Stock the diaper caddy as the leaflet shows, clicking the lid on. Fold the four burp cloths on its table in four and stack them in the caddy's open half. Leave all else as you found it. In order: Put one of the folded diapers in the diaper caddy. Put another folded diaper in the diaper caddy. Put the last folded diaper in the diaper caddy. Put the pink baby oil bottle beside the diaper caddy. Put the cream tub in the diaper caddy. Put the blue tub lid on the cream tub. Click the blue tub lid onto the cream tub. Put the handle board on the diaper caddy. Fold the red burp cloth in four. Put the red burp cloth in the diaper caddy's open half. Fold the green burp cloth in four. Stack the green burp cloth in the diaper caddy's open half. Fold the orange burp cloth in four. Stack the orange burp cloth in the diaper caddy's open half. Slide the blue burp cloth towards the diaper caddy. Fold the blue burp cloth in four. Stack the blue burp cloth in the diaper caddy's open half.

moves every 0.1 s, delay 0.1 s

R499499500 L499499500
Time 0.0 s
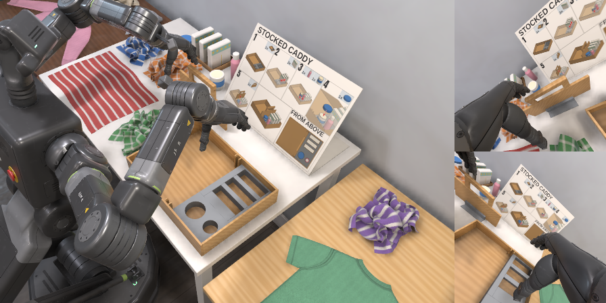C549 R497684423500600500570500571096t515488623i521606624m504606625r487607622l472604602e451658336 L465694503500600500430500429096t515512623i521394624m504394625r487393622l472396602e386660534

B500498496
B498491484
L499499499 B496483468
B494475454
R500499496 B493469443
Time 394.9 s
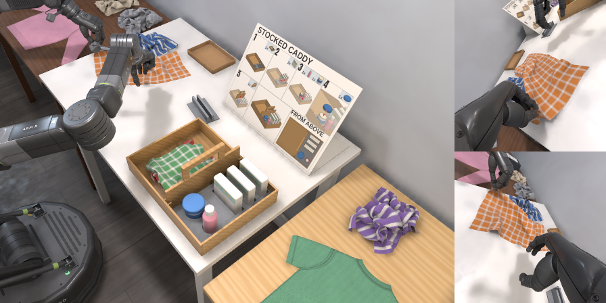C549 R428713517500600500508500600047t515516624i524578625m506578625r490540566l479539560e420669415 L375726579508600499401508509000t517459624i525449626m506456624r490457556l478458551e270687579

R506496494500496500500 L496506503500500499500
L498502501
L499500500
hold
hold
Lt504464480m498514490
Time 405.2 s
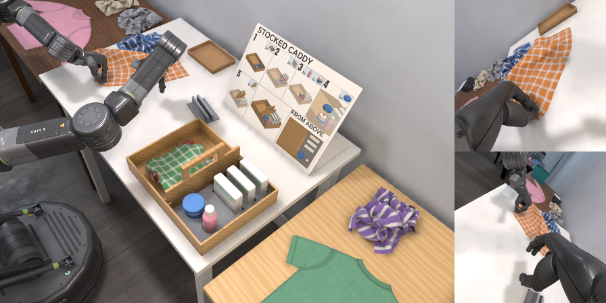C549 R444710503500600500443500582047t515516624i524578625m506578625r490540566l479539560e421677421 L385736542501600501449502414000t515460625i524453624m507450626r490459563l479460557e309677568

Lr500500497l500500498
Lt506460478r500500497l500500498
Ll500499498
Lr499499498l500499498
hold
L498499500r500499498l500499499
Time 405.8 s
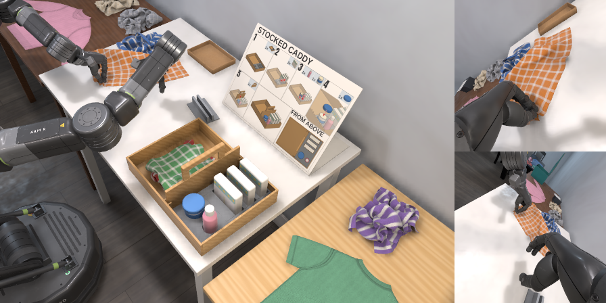C549 R444710503500600500443500582047t515516624i524578625m506578625r490540566l479539560e421676421 L385736542501600502449502414000t514460625i524454624m506451626r490459558l479459552e309677568

R498499501 L497497499r500499499l500499499
R496500503500499499500 L496494499500501501500
R494500505500498499500 L494488498r500499499
R492500507500498500500 L493483497499501500500r500499499
R491501509500498500500 L491479495499502500500e493488501
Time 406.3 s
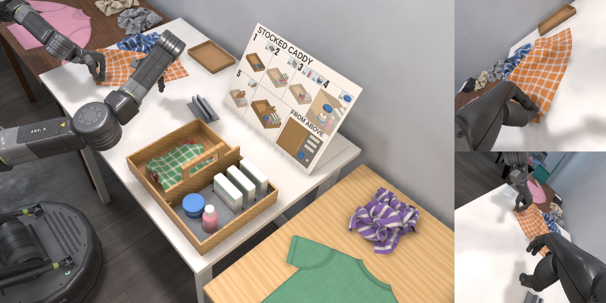C549 R443710505501600500442500581047t515516624i524578625m506578625r490540566l479539560e421677422 L384734541501600501448501414000t514460625i524453624m506450626r490458556l478458551e308676568

R489502512499497500500 L489477494499503501500e491485501
R488502513499497500500 L486477494499504501500
R488502513500497500500 L484478493499504501500
R489503514500496500500 L483481492500505500500
R489503515500496500500 L482481491500506500500
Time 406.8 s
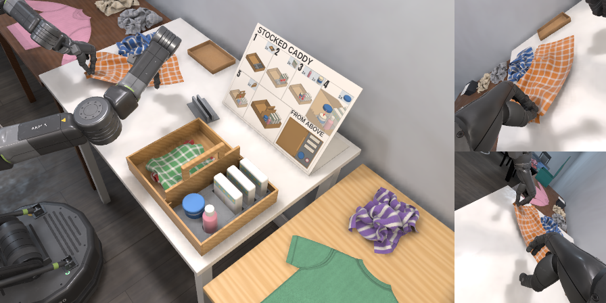C549 R438712511500600500438500578047t515516624i524578625m506578625r490540566l479539560e420677427 L377723538500600500443499418000t514460625i524454624m506450626r490457556l478458551e303670569

R489504515500496500500 L481482491500507500500
R488504515501497499500 L480482491500506500500
R488504515500497500500 L480482490500507500500
R488503515500496500500 L481482490500507501500
R489503515500496500500 L481482490500507501500
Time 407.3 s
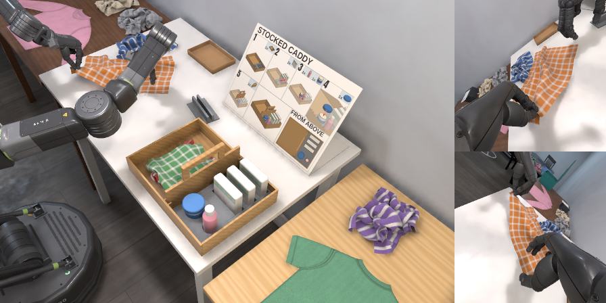C549 R433714519500600499433501574047t515516624i524578625m506578625r490540566l479539560e419678434 L368714533500600500434500425000t513460625i523455624m506450626r490457556l478458551e296666571

R489503515500496500500 L481482491500506500500
R489504514500496500500 L480483491500506500500e485492501
R489504515500496499500e492500516 L481483490500507500500e484491502
R490503513501497499500e494499515 L483484491500506500500e485492500
R491501511501498500500 L485486492500505500500
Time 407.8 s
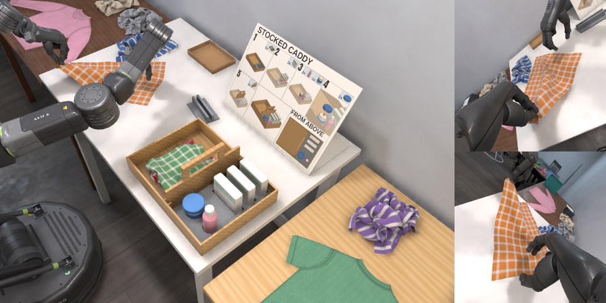C549 R428716526501600499428501569047t515516624i524578625m506578625r490540566l479539560e416679443 L359706529500600500426500433000t513459625i523456624m506450626r490457556l478458551e288662571

R494502507500498500500 L489490494499504501500
R496501505 L493493496
R498500502 L497496498500501500500
hold
hold
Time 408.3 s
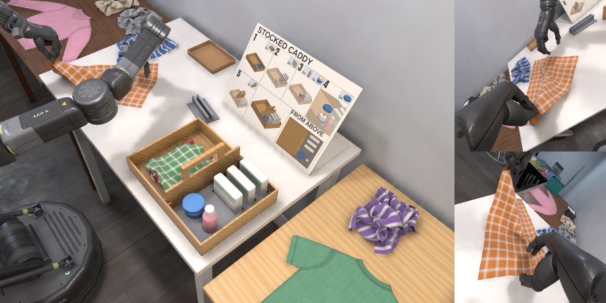C549 R425717530501600499426501567047t515516624i524578625m506578625r490540566l479539560e414679447 L355702527500600500423499437000t513457624i522458623m506450627r490457556l478458551e284660571

L499499499
R499499499
hold
hold
R500499498
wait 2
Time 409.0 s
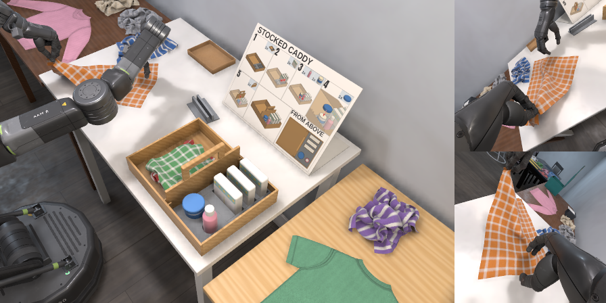C549 R426717530501600500426501568047t515516624i524578625m506578625r490540566l479539560e414679447 L355702527500600500423500437000t513457624i522458623m506449627r490457556l478458551e284660571

hold
R499499500500502500500t500499500i500501500m500501500
R499500500500504500500
R499501501500506500500
R500502502500509500500
R500502503501513500500
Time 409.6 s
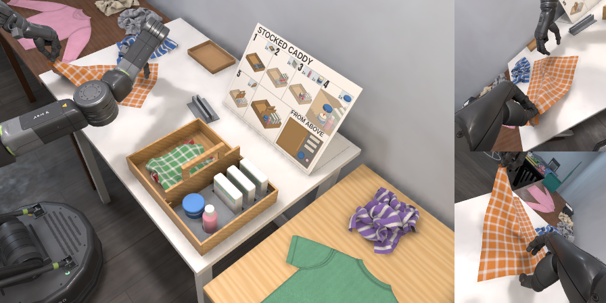C549 R426718530501600499431501572049t515515624i524579625m506579625r490540566l479539560e414680446 L355702527500600500423499437000t513457624i522458623m506449627r490457556l478458551e284660571

R500503503501515500500
R501503503500515500500
R501504504500515500500e503498493
R501503504501516500500e503495491
R500503504501516500500
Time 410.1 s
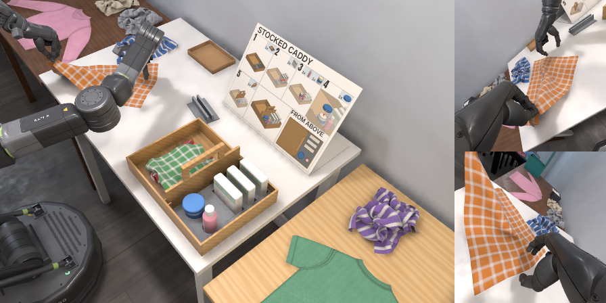C549 R426720533500600499452501588049t515515624i524579625m506579625r490540566l479539560e417680441 L355702527500600500423499437000t513457624i522458623m506449627r490457556l478458551e284660571

R500503504500516500500
R500504504500516500500
R501503504500516500500
R501503504501516500500
R501504504501515500500
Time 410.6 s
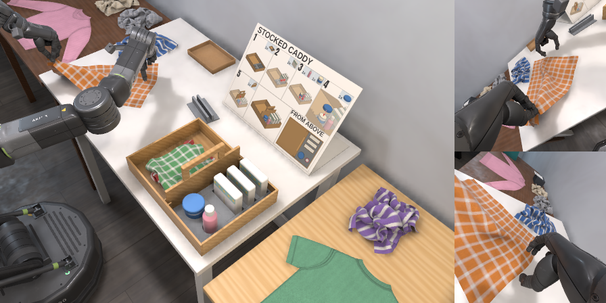C549 R427723535500600500479500598049t515515624i524579625m506579625r490540566l479539560e418677437 L355702527499600500423499437000t513457624i522458623m506449627r490457556l478458551e284660571

R500503504500515500500e498490499
R500503504500516500500
R500503504500516500500
R500505504500515500500
R501508504501513500500
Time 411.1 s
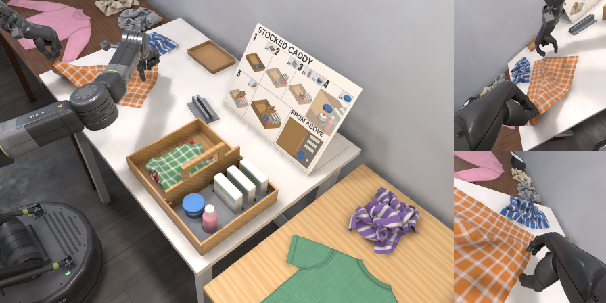C549 R427725537500600500504500600049t515515624i524579625m506579625r490540566l479539560e417673436 L355702527500600500423499437000t513457624i522458623m506449627r490457556l478458551e284660571

R501511504501512500500
R501514503501510500500
R500514503500507499500
R500514502500505499500
R500511501501504500500
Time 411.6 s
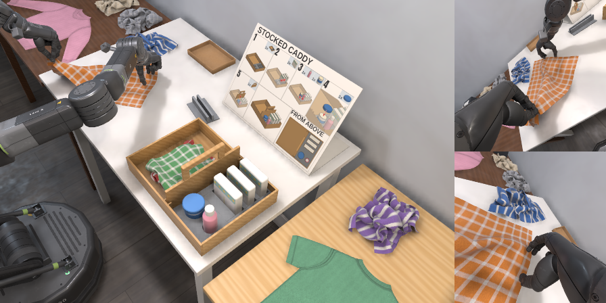C549 R428732540500600501524499597049t515515624i524579625m506579625r490540566l479539560e416672438 L355702527500600500423499437000t513457624i522458623m506449627r490457556l478458551e284660571

R500507500
Re499498502
hold
R499498500500500499500
hold
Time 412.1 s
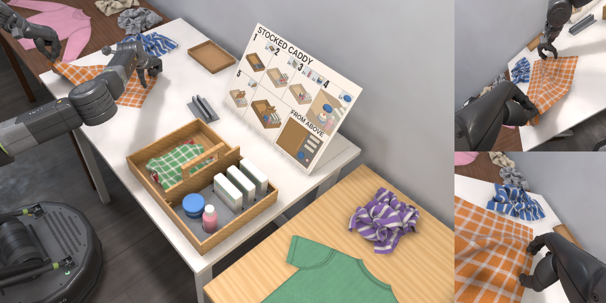C549 R428735540500600502526498596049t515515624i524579625m506579625r490540566l479539560e416672439 L355702527500600500423500437000t513457624i522458623m506449627r490457556l478458551e284660571

hold
R500500499
R500501499
R499502499
R499502499
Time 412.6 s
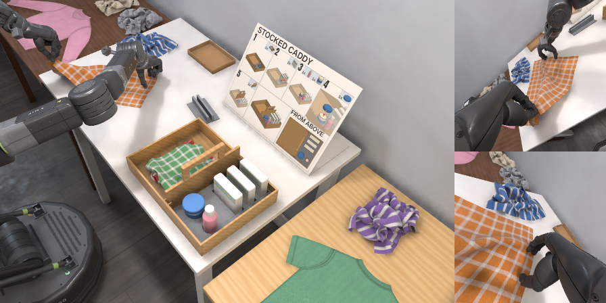C549 R428735540500600502526498596049t515515624i524579625m506579625r490540566l479539560e416672439 L355702527500600500423500437000t513457624i522458623m506449627r490457556l478458551e284660571

R500503499
R500503499500501500500
R500502499
hold
R499501499
Rt500499501
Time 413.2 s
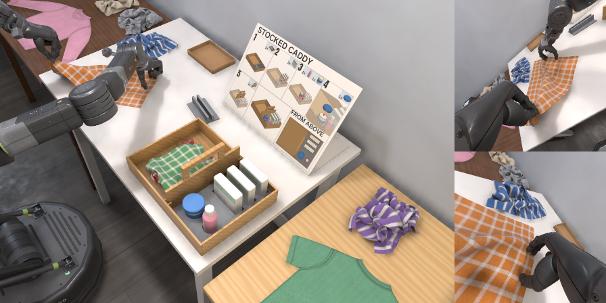C549 R428737540500600502527498596049t515515624i524579625m506579625r490540566l479539560e416673439 L355702527500600500423500437000t513457624i522458623m506449627r490457556l478458551e284660571

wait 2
Rt501505500i500495500m500495500
hold
Ri500495500
Rt500505500i500495500m500496500
Ri500495500m500496500
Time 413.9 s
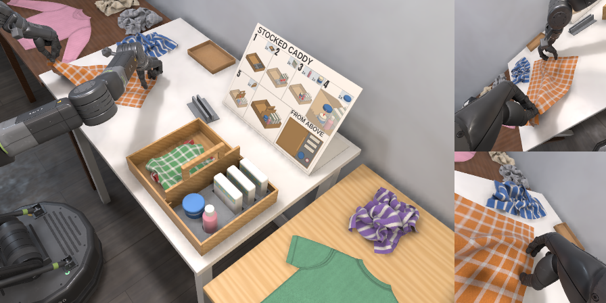C549 R428736540500600501527499596042t515517624i524574625m506575625r490540566l479539560e416673439 L355702527500600500423500437000t513457624i522458623m506449627r490457556l478458551e284660571

Rt500505500i500495500m500496500
Rt500505500i500495500m500496500
R500501499t500506500i500495500m500496500
Ri500495500m500496500
Rt501506500i500495500m500496500
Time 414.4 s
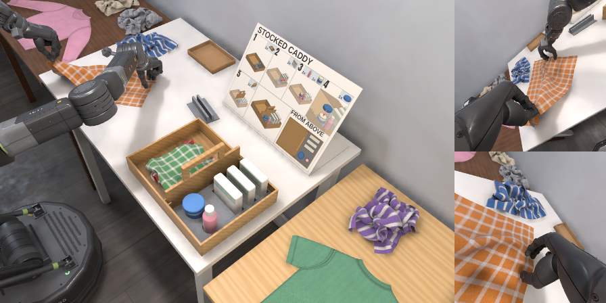C549 R428736540500600501527499596030t515521625i524566625m506568625r490540566l479539560e416673439 L355702527500600500423500437000t513457624i522458623m506449627r490457556l478458551e284660571

Rt500507499i500495500m500496500
Ri500495500m500496500
Rt500506500i500495500m500496500
Ri500495500m500496500
Rt500504500i500494500m500496500
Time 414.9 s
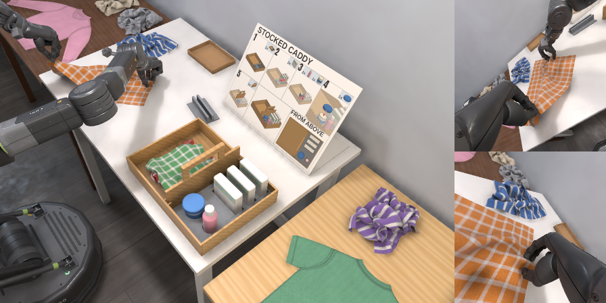C549 R428736540500600501527498596017t515528624i524558626m506562625r490540566l479539560e416673439 L355702527500600500423499437000t513457624i522458623m506449627r490457556l478458551e284660571

Rt500506500i500494500m500495500
Rt500506500i499494500
Rt500506500i499494499m500495500
Rt501507499i500494498m500495500
Rt501507499m500495500
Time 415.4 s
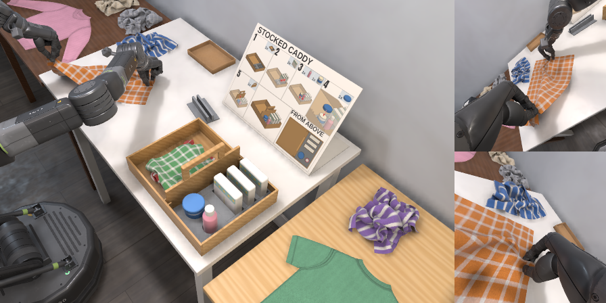C549 R428736540500600502527498596004t514534625i524550626m506555625r490540566l479539560e416673439 L355702527500600500423500437000t513457624i522458623m506449627r490457556l478458551e284660571

Rt500507499m500495500
Rt500502500m500495500
Rm500494500
Rt501511497i498497499m499496498
Rt503526490i496491496m499490493r500500498l500501498
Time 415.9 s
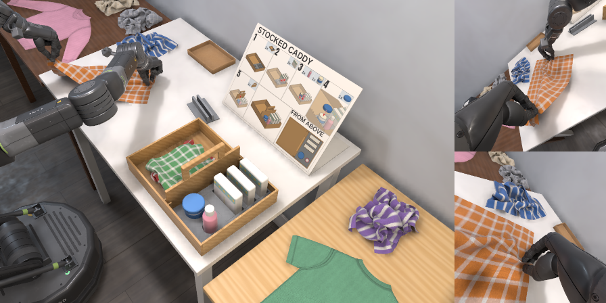C549 R428736540500600502527498596000t515534625i525549625m507550626r490540566l479539560e416673439 L355702527500600500423500437000t513457624i522458623m506449627r490457556l478458551e284660571

Rt505539481i494485493m498484489r500500497l501500497
Rt505540479i494483492m498482489
Rr500500497l501500497
Ri494482491r500500497
Rl500500498
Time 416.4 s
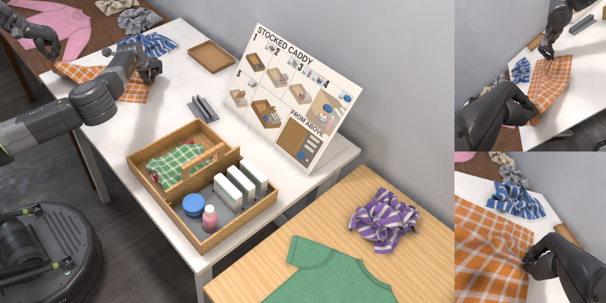C549 R428736540500600502527498596000t515537625i523549625m505550625r490540562l479539556e416673439 L355702527500600500423500437000t513457624i522458623m506449627r490457556l478458551e284660571

Rm499483489r500500497l500500498
Rl500500498
Rr500501497l500501498
Rl500501498
hold
Rr499501499l500501499
Rl500501499
R500499497r500501499 L500499499
R500497496499500500500r500501499l500501499 L501500498
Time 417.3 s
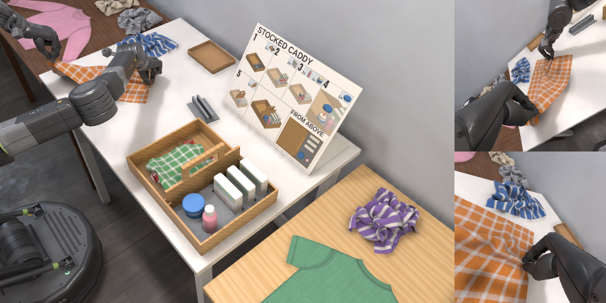C549 R429736540500600502527498596000t515538625i524549625m506550625r490541557l478541551e416673439 L355702527500600500423500437000t513457624i522458623m506449627r490457556l478458551e284660571

R501492493499501500500 L502502497
R502487491500502500500r500502499 L503503496
R504483489500502500500 L503503496
R504481488500502500500 L504504495
R504480487499503500500 L504504495
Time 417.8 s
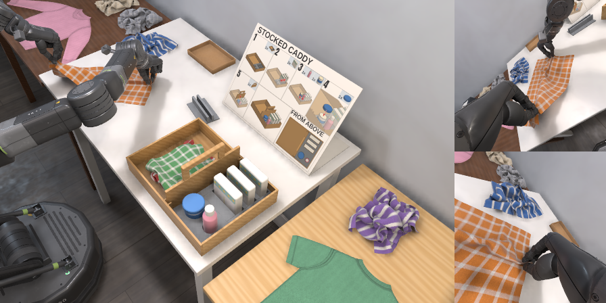C549 R430731536500600501529499596000t515538625i524549625m506550625r490543556l478542551e416670436 L356704526500600500423500437000t513457624i522458623m506449627r490457556l478458551e286660571

R504480487499503500500 L504505495
R504481486499503500500 L504505495500500499500
R504483486500503501500 L505506495
R505485484500503500500e499489487 L506506494
R505489483499503500500e500492486 L506507494500501500500
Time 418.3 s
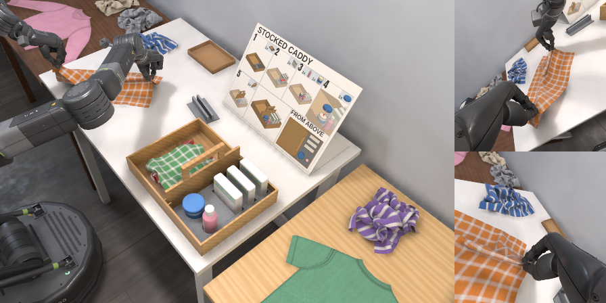C549 R432722530500600500534500594000t515538625i524549625m506550625r490543556l478542551e417665429 L359707524500600500423500437000t513457624i522458623m506449627r490457556l478458551e290661570

R506491481499503500500e501495483 L506508493500502500500
R506495479500503500500e502497482 L507510493500503500500
R507496478500504500500 L508510492
R507498477500504500500 L508510492500503500500
R507497478500504500500 L507510492500503500500
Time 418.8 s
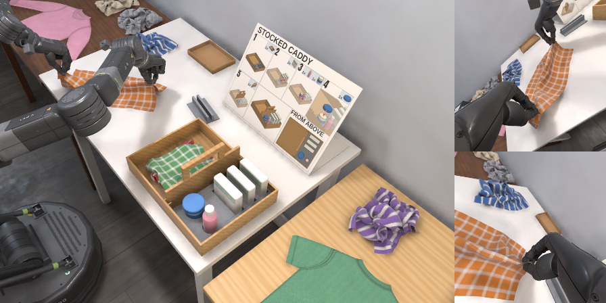C549 R436720520500600499540501592000t515538625i524549625m506550625r490543556l478542551e417662420 L363712520500600500421500439000t513457624i522458623m506449627r490457556l478458551e296662569

R507498478500504500500 L507510493501503499500
R507498478500504500500 L507510493501502499500
R507498478499504500500 L507510492500503500500
R507497478499504500500 L507511492
R506497479500504500500e499499483 L507510493500503500500
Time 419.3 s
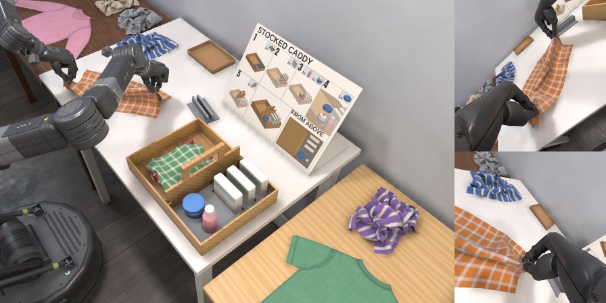C549 R440719508500600499546501589000t515538625i524549625m506550625r490543556l478542551e418662410 L367718516500600500418500443000t513457624i522458623m506449627r490457556l478458551e301665568

R507497478500504500500e498498482 L507510493500503499500
R507497478500504500500 L507510493500503499500
R507498478500504500500 L507511493500502500500
R506497479500503500500 L508510493500502500500e510503496
R507497478500503500500 L508511492500503500500
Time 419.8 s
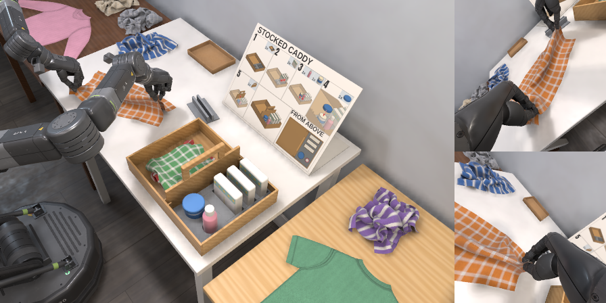C549 R444718497500600500552500585000t515538625i524549625m506550625r490543556l478542551e417662400 L372723513500600500415500447000t513457624i522458623m506449627r490457556l478458551e307668567

R506497479500504500500 L507510493500503499500
R505498481499504500500 L505509494
R504498485499503500500 L504507495500502500500
R503498489 L503504497
R502498493500501500500 L502503498
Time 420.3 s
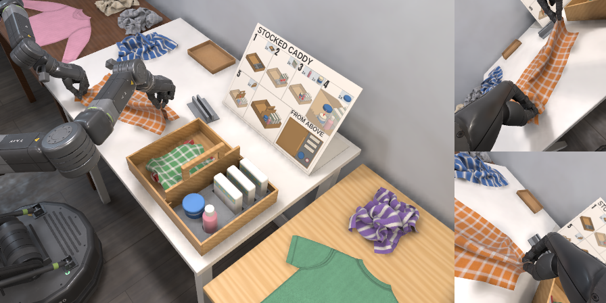C549 R447718488500600499557501582000t515538625i524549625m506550625r490543556l478542551e416664392 L375728510500600500413500450000t513457624i522458623m506449627r490457556l478458551e311670565

R500498496
hold
hold
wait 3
R499498501
hold
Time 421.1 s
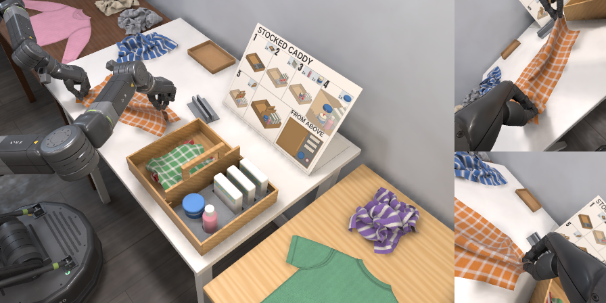C549 R448718486499600499558501582000t515538625i524549625m506550625r490543556l478542551e416665390 L376729509500600500413500450000t513457624i522458623m506449627r490457556l478458551e312671564

hold
hold
L498500499500501499500
L498502498501501498500
L497504498502500497500
L496505498502500496500
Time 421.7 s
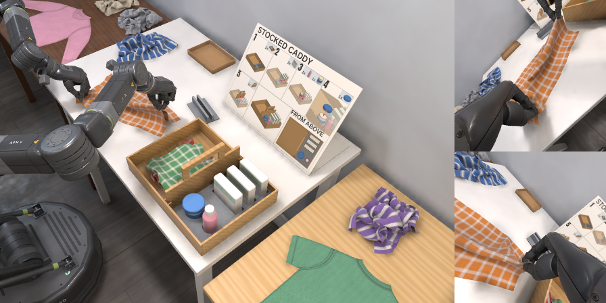C549 R448717487499600499558501582000t515538625i524549625m506550625r490543556l478542551e416665390 L376730509502600501413502451000t513457624i522458623m506449627r490457556l478458551e312671564

L496506497502500495500
L496506497502500495500
L497505497502500497500
L498503499501500498500
L498501499
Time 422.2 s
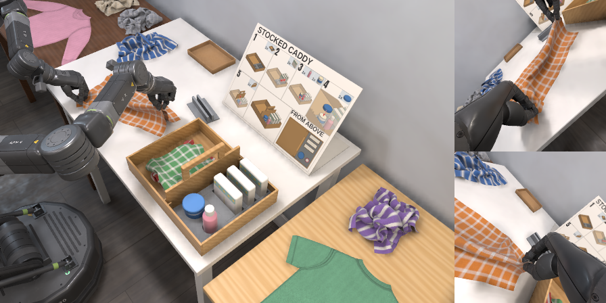C549 R448717487499600499558501582000t515538625i524549625m506550625r490543556l478542551e416665390 L375733508508600504413509451000t513457624i522458623m506449627r490457556l478458551e314673564

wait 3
Lt506468483i497508496m498519489r500500501
Lt504487493i501496500m500504494r500500503l501502502
Lt502510500i502479503m500487498r500502508l500501504
Lt501520501i502477503m500482499r500501506l500502505
Lt502523501i502478502m500484499
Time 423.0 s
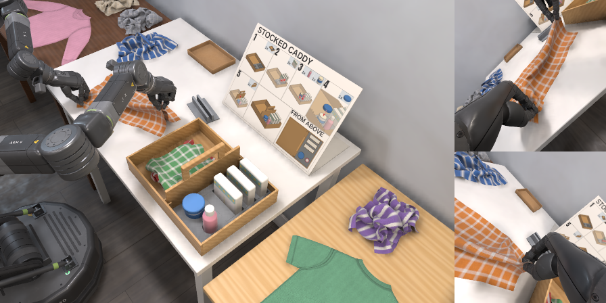C549 R448717487499600499558501582000t515538625i524549625m506550625r490543556l478542551e416665390 L375733508509600504413510451000t513456623i523453624m506444626r490458559l479460553e314674564

Lt501514501i500488500m500491500r500500502l500500502
Lt500504500m500498500r500500502l501500502
Lt500499500i499498499
Lr500500502l500500502
Lr500501501l500500502
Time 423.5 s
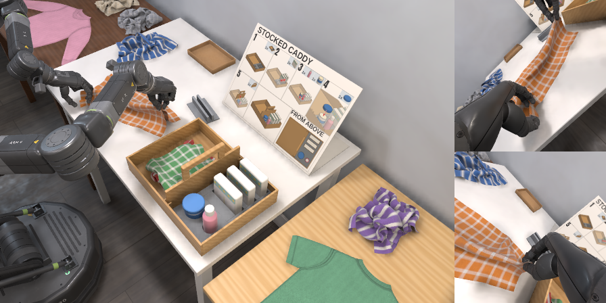C549 R448717487499600499558501582000t515538625i524549625m506550625r490543556l478542551e416665390 L375733508509600504413510451030t515476624i524431625m506430625r490459565l479461558e314674564

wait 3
L499496500t500506500i500494500m500494500
L498492500500500501500t500510500i500490500m500490500
L498486500499499503500
L498482501498498504500
L498480504497496504500e494485499
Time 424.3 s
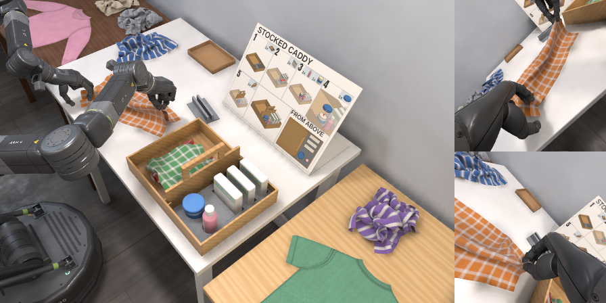C549 R448717487499600499558501582000t515538625i524549625m506550625r490543556l478542551e416665390 L375731508507600504413508451047t515484624i524422625m506422625r490460566l479461560e314672563

L498480508498495504500e493486500
L498483513498493503500
L498487518499491502500
L498491523499489501500
L498494526500488500500
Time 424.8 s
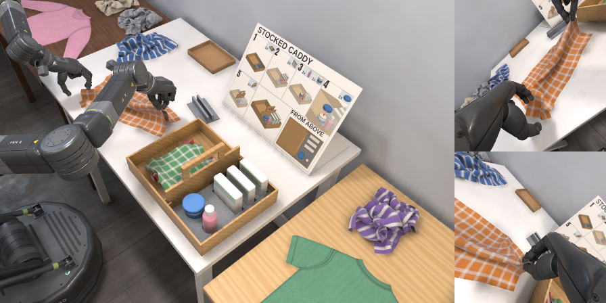C549 R448717487499600499558501582000t515538625i524549625m506550625r490543556l478542551e416664390 L374723511501600501418501443050t515486624i524421625m506420625r490460566l479461560e310667564

L497496528500488500500
L497496527500488500500
L498496524500489500500
L498497521500491500500
L498497515500494500500
